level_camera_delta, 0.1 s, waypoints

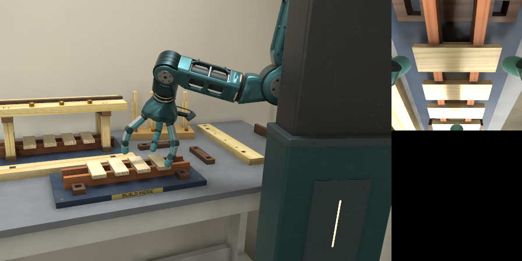R -109 346 942, -23 97 -11, -6 -13 -99, 115, tips 0 -66 152, 57 33 153, -56 33 153. Base. Camera 425, 1 28 96, 100 -5 0

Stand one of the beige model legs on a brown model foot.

R503457515501500500498t500502500i498499500m502499500 B500500500
